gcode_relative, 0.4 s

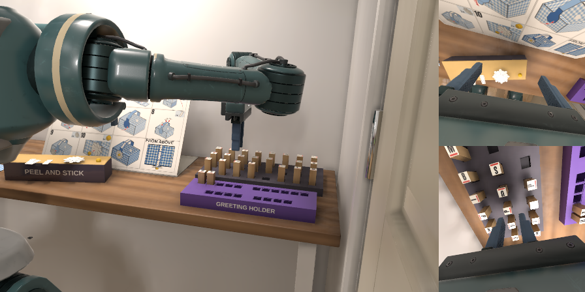R 451 -390 90, 0 1 -100, -100 2 0, 28. L 356 -26 148, -1 0 -100, 0 -100 0, 110. Base. Camera -530 -570 353, 94 22 -26, 23 -97 3

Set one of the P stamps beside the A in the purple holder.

T1 G91 G1 X52.0 Y-10.8 Z-4.8
